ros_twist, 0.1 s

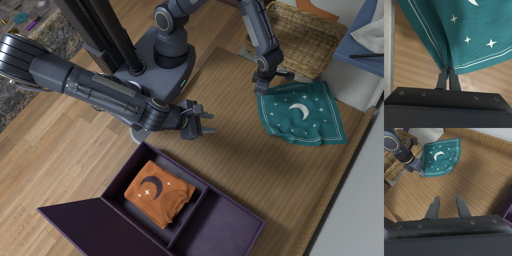R 444 -98 220, 42 50 -76, 68 -73 -11, 36. L 487 203 13, 0 0 -100, 23 -97 0, 6. Base. Camera 645 -331 944, -31 24 -92, 81 57 -13

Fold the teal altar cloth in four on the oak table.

right_twist: {linear: {x: 0.000, y: 0.000, z: 0.000}, angular: {x: 0.00, y: 0.00, z: 0.00}}
right_gripper: {position: 0.036}
left_twist: {linear: {x: 0.000, y: 0.000, z: 0.000}, angular: {x: -0.02, y: -0.01, z: 0.00}}
left_gripper: {position: 0.003}
cmd_vel: {linear: {x: 0.000, y: 0.000}, angular: {z: 0.00}}
